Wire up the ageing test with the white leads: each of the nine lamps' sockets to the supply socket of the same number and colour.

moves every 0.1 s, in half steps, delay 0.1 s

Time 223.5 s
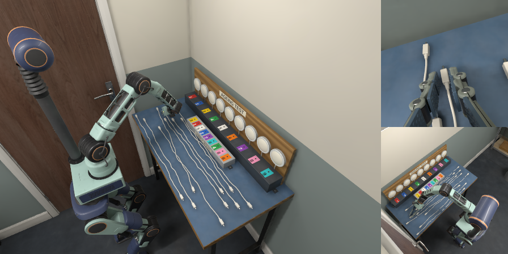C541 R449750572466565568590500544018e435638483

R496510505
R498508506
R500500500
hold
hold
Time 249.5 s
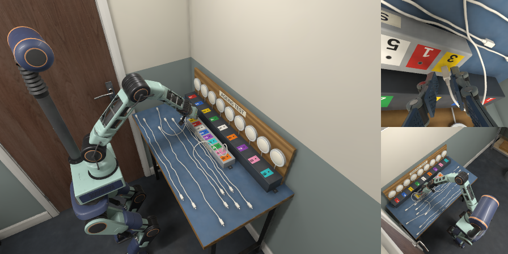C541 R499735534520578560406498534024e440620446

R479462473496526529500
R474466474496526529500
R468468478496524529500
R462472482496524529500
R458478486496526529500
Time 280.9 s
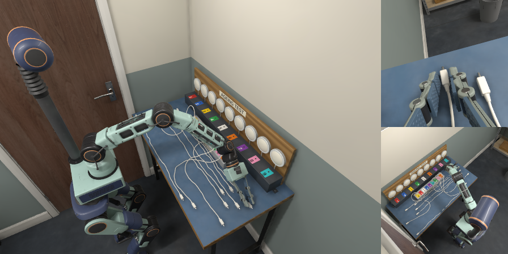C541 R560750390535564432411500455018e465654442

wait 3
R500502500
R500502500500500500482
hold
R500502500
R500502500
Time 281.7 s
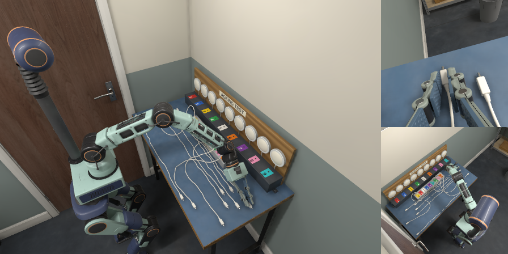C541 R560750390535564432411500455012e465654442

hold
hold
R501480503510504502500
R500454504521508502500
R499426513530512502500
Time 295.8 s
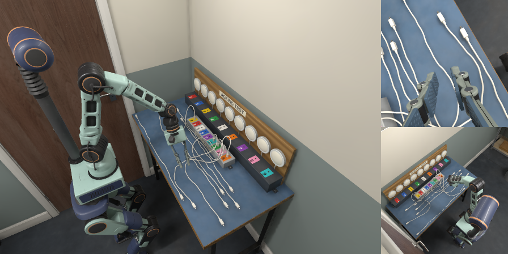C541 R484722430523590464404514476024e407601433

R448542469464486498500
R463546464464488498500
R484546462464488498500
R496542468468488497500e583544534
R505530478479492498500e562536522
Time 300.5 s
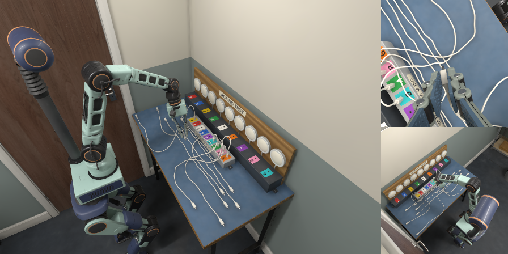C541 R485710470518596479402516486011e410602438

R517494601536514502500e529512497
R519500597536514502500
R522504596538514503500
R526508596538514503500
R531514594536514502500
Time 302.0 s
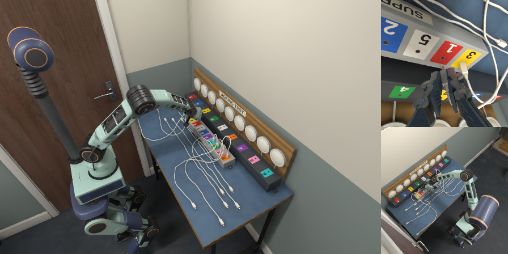C541 R506732527520578559405501531011e448625431

hold
hold
R500502500
R499506502
R497510501
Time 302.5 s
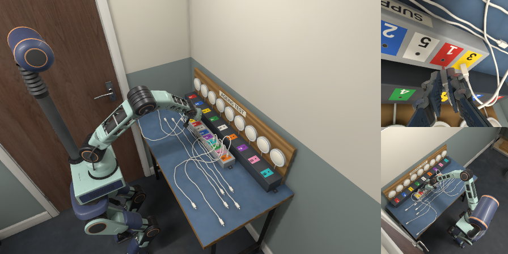C541 R506733527520578559405500532011e449626430

R497512501
R498512499
R500510500
R500510500
R500512500
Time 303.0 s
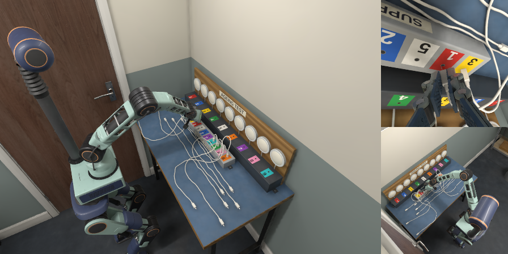C541 R505736527520578559405500532011e450627431

R500512500
R498512499
R498514499
R499518497
R499522497
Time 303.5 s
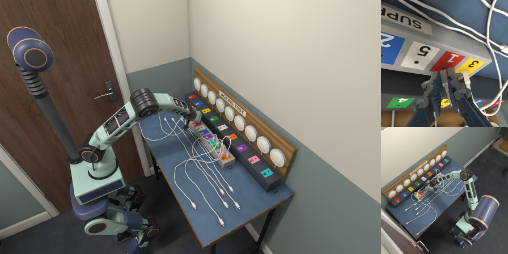C541 R505738528521577560405501532011e451629430

R498524495
R498528495
R498530495
R499532493
R499532493
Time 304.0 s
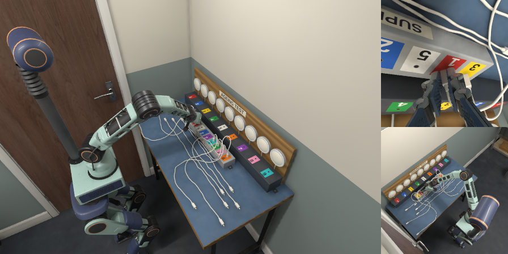C541 R505740528521576561405501532011e453631429

R499536493
R504504502499500502500
hold
hold
R502504501
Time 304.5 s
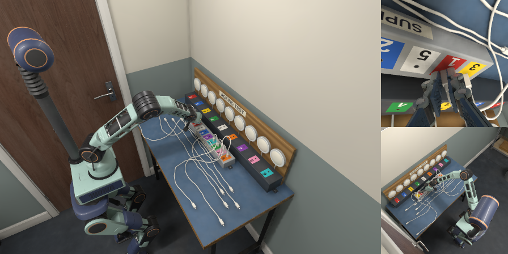C541 R505740528520577561405500532011e453631429

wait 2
R502500501
R502498501
R502496501
hold
R502496501501500498500
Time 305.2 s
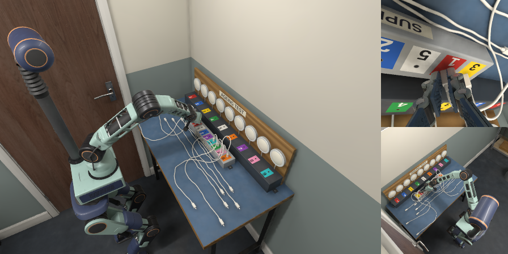C541 R505740528520577561405500532011e452630429

hold
R500500500500500500500
hold
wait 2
R500500500500500500513
hold
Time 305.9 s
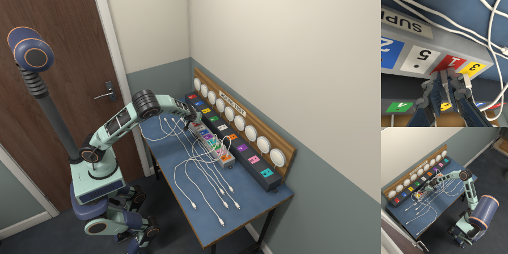C541 R505740528520577560405500532011e452630430

hold
hold
R498500499
R497484488501500498500
R494466473
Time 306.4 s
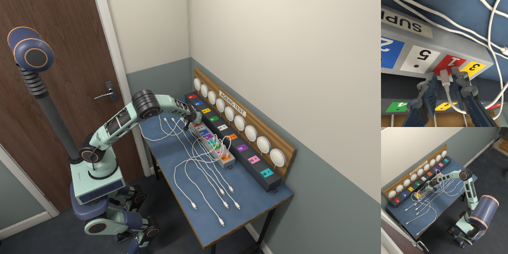C541 R505739528520577560405500532024e452630430

R489446454494498499500
R487436438483492499500
R491438424473488497500
R500448415467486497500
R506460409464486498500
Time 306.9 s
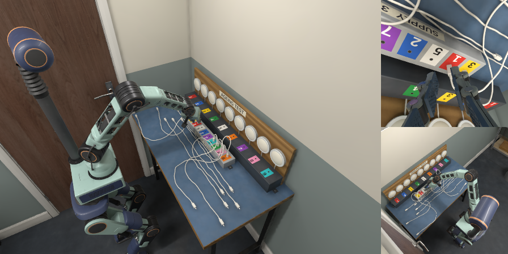C541 R503724512519584550404507526024e440618425

R510472406464486498500
R516482402462486497500
R518488403462486497500
R520494402462486497500
R521498400462486497500
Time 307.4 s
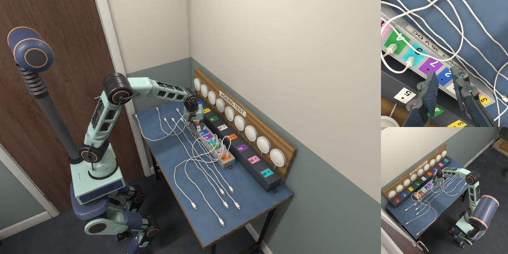C541 R506718486517596522402515509024e429610428

R522500403464486498500
R522504403462486497500
R522508403462486497500
R522510403462486497500
R520512402462486497500
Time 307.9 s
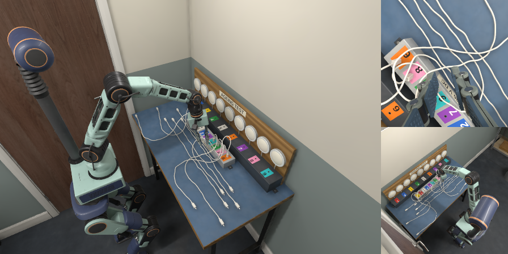C541 R511718460518598492402517491024e429610430

R520514404464486498500
R521518405465486496500
R523522405463486495500
R522526407463486495500
R522530409465488496500e525518507
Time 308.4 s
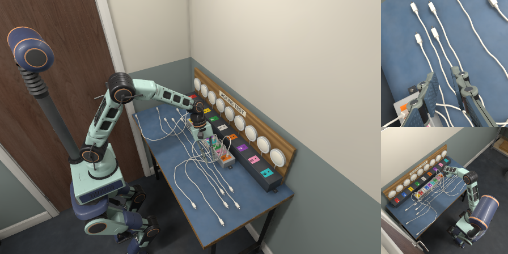C541 R517723434523590463405513473024e432612432

R524536408465488496500e532524507
R525542411462486497500e538530512
R524544423462486497500
R523546436465486496500
R517540455473488497500
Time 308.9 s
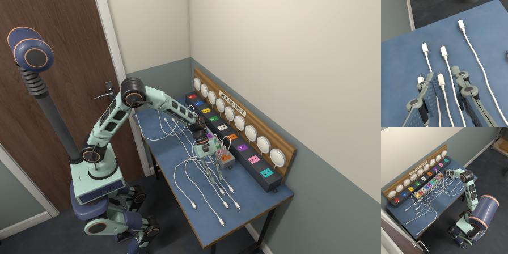C541 R523733410531572439409504458024e441619435

R512528472484492497500
R506514485
R502506496496500498500
R500502500498500499500
hold
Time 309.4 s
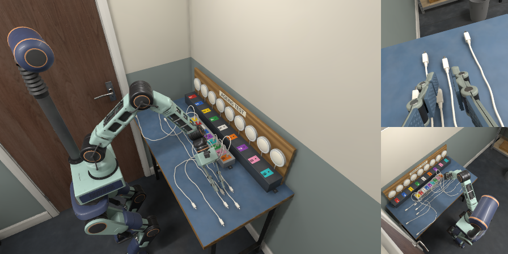C541 R525738405535565432411500454024e447625438

R501500498500500500494
R508512482500502500500
R518530462500504500500
R526540450
R525542452502502501500
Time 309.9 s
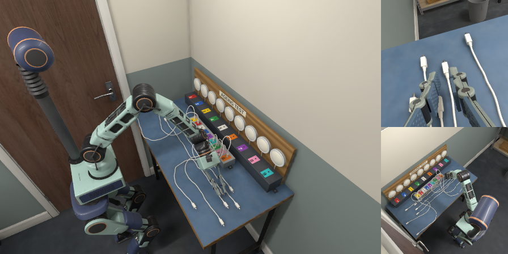C541 R528742400534565432411500455018e450628437

R518536462
R513530475
R507524488
R503516493
R500508496
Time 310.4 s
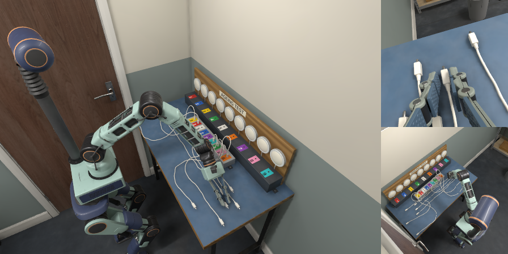C541 R532750392533565432410500456018e456635434

hold
hold
R501504498500500500482
hold
R501504498
hold
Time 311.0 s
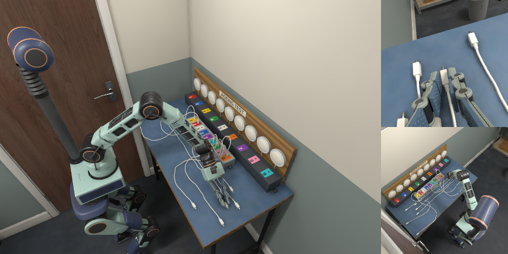C541 R532751392533565432410500456012e456636435

hold
hold
R500478504511502496500
R499452513518506493500
R493424532525508491500
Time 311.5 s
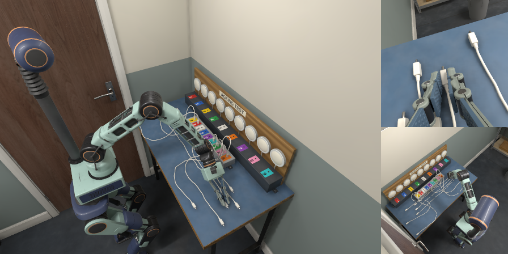C541 R532750392534566433410502456011e455634434

R488416554532510492500
R485418565534510493500
R484426574534508493500
R482434582534508493500
R479442585535508495500
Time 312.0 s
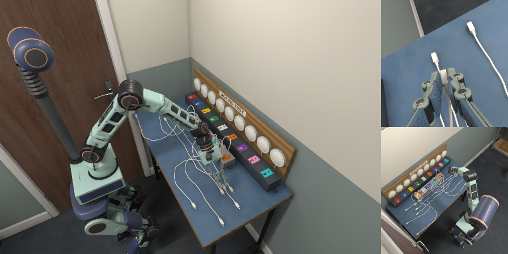C541 R529729406536580451408521467011e438616428

R477450588534508497500
R477456588533506499500e459476484
R478462591533506499500
R479468589533506499500
R479472593534506502500
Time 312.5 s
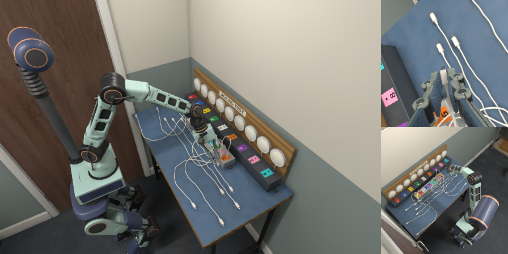C541 R523715430537589475407533482011e425608426

R477476595534504502500
R478482591534504502500
R479486593533504503500
R481490594533506505500
R483492595533506505500
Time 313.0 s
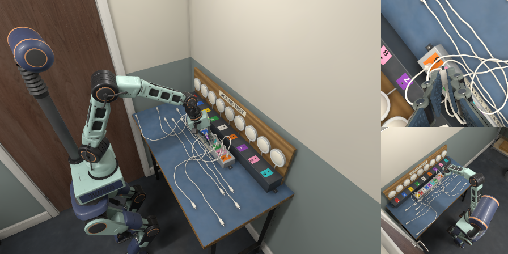C541 R518710455536593502407536497011e420605425

R484498593532504507500
R485502591532504507500
R488506593534506508500
R490510594533506510500
R497520592530506511500
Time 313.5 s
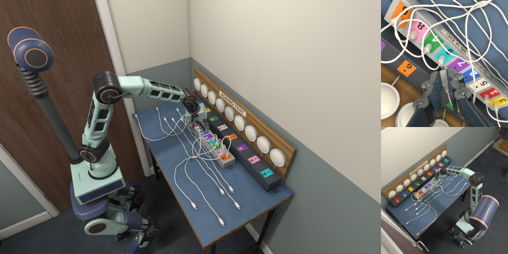C541 R514709478532592525405530510011e423607424

R501530590532508512500
R506546581532508512500
R509562565531508513500
R511574544531510513500
R511574520529510513500
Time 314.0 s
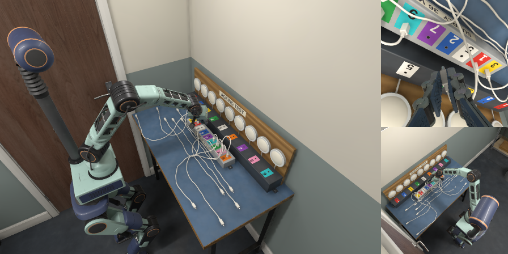C541 R514720503524583550404513525011e438617421

R507558503521508511500
R503540497512506507500
R500518500
R498508499
hold
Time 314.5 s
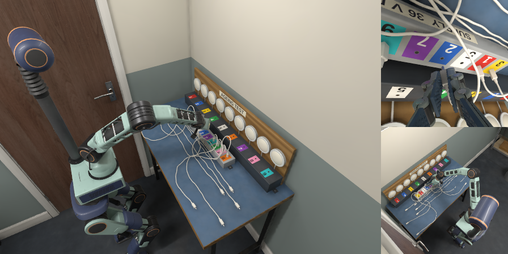C541 R516733506521576562405500532011e450630412

R501500498
hold
hold
R500502500
R500508500
R498512499
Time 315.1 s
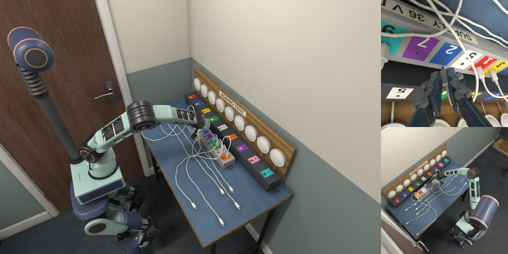C541 R516734506521576561405501532011e450630412

R497512501
R497510501
R500512500
R500512500
R500510500
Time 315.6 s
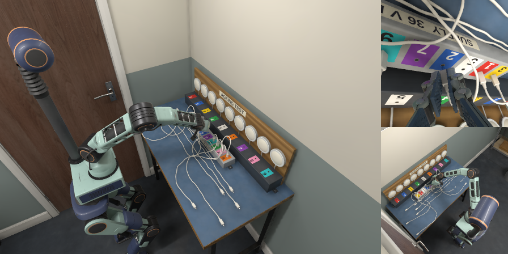C541 R516737506521576561405501532011e451632412

R500510500
R501512498
R501516498
R502518496
R500516496
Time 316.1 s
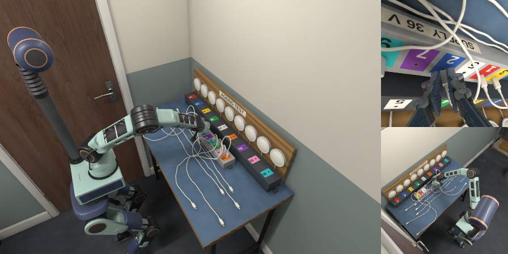C541 R516739506521575562405501532011e453634411

R500518496
R501520494
R501522494
R501528494
R499532493
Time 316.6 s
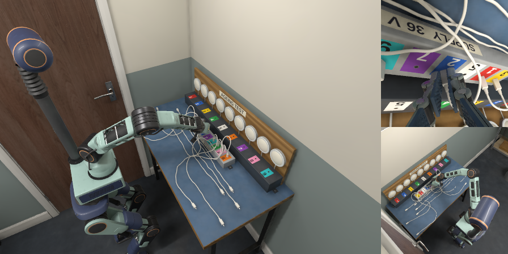C541 R516740506522575563405501532011e454635410

R502504501499500502500
R503504499497500503500
hold
R501504498
hold
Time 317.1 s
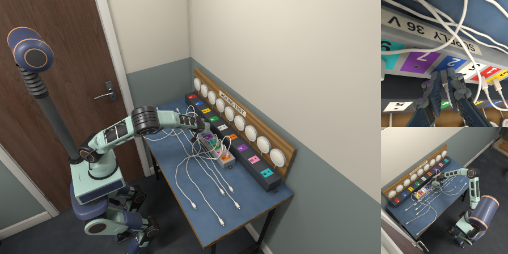C541 R516740506521575563405501532011e454635411

hold
R500500496497500501500
R500498496
hold
hold
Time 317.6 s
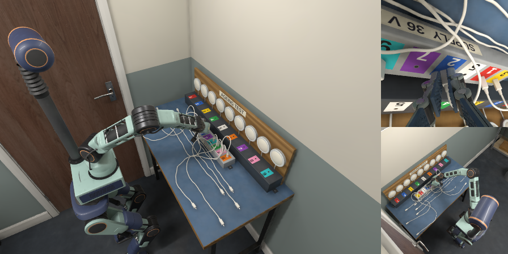C541 R516740506521575562405501532011e453635411

R500500500500500500500
hold
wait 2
R501500498500500500513
hold
hold
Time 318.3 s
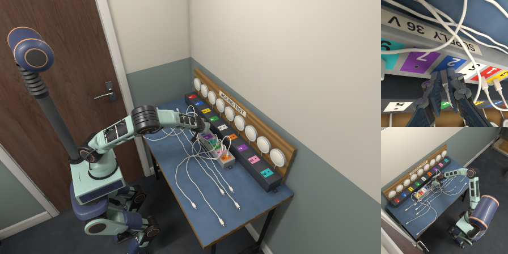C541 R516740506521575562405500532011e453635411

hold
hold
hold
R499496497
R496490489
R495480482498502504500
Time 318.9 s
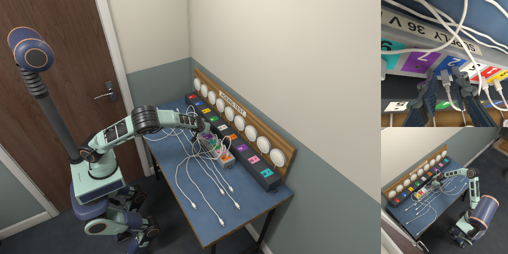C541 R516740506521575562405500532024e453634411

R492472479498510510500
R492468479499516517500
R491468476498520525500
R491468476498524530500
R486466481498526530500
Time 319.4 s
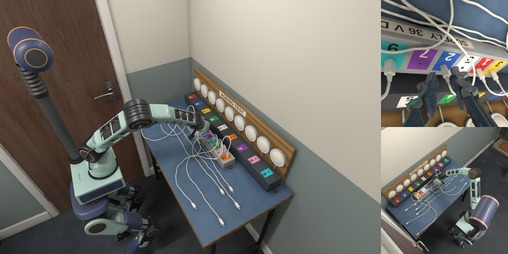C541 R514732500519579559410490542024e447627412

R484466482497526527500
R480468485496524529500
R476470494498524530500
R472474503498524530500
R468478513496526529500
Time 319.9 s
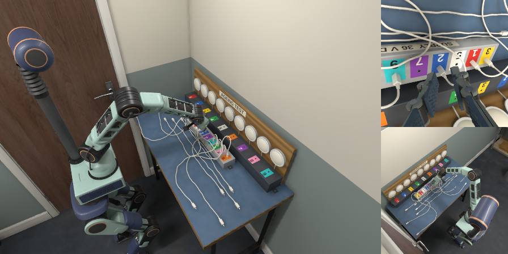C541 R509723496510583554429468562024e439618418

R467486521496526529500
R467490525497524527500
R471494527499524528500
R470498529498524530500
R469502530498524530500
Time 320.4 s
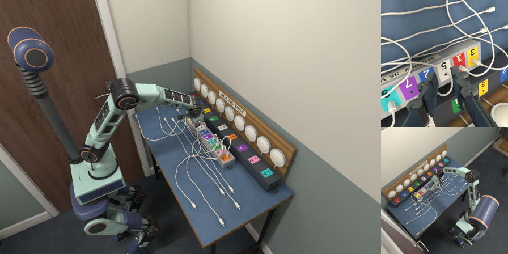C541 R500719501501586551456454577024e436615426

R471502531497526527500
R471502531497526527500
R474504530498524530500
R472508529498526530500
R475508528499526528500
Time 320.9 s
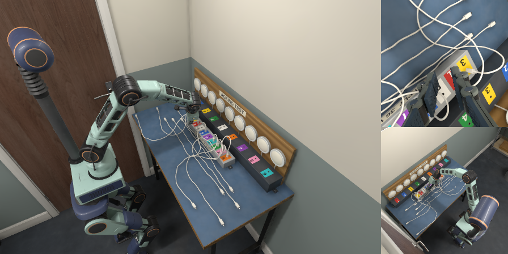C541 R493720510490585551490448585024e437616432

R471508531499524528500
R474512530496524529500
R474514530496526529500
R475514528499526528500
R476516526499526528500
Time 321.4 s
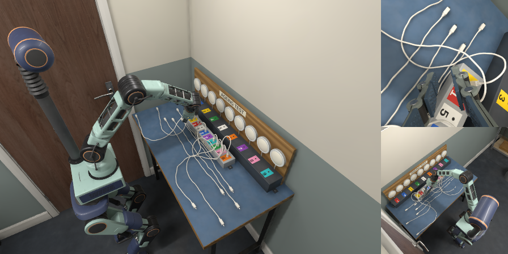C541 R486722518480582553524452584024e440618437

R477518529499524528500
R477518529499524528500
R477520527499526528500
R479520528497526527500
R479522528496526529500
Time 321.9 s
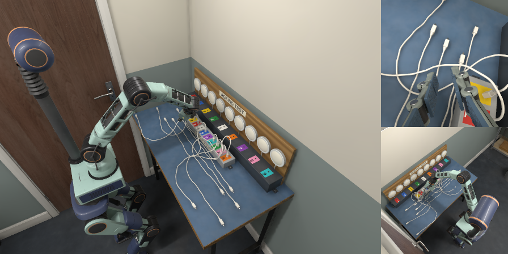C541 R479727526472577558555463575024e444622441

R481524529498524530500
R481526529499526528500
R482526527499526528500
R483526525499526528500
R488524523497526527500
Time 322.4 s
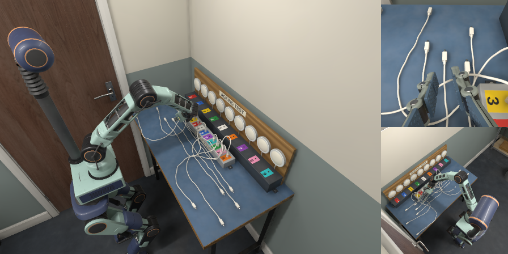C541 R474734534467570564579483559024e449628444

R489520519498522525500
R492514514499516517500
R496508509501508509500
hold
hold
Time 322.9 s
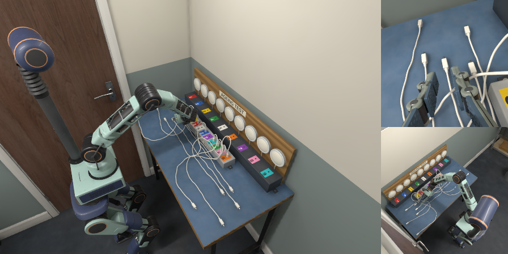C541 R471739538466564569590499544024e452632445

R500500500500500500500
hold
R495506507500502500494
R486522527
R477536544
R473542552
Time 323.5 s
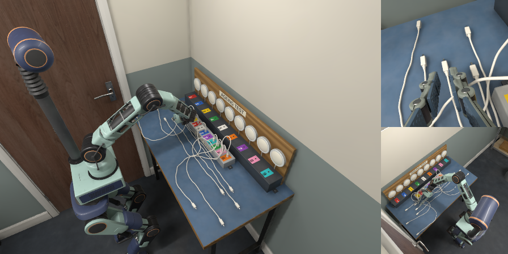C541 R469742542466564569590500544018e453634447

R476540546500502500500
R485534530
R492526518
R496518509
R498512506
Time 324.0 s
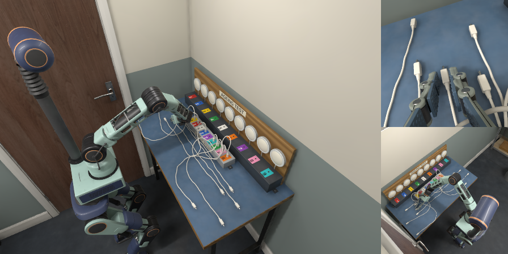C541 R465751551467564570590500543018e456641453

hold
hold
R500502500500500500482
hold
hold
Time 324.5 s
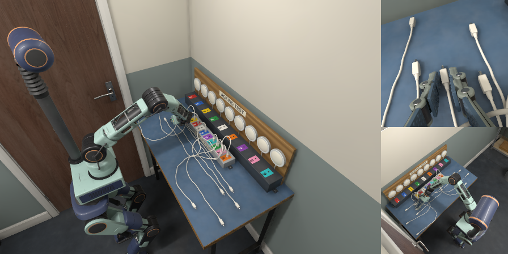C541 R465752552467564570590500543017e457643454

hold
hold
hold
R501478498494496493500
R503454497487490484500
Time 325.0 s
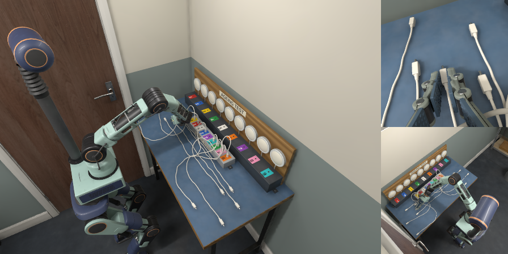C541 R465752552467564570590500543011e457643454

R511430490484486476500
R521420483483484473500
R529416473481482472500
R533422469480482472500
R537430464479482473500
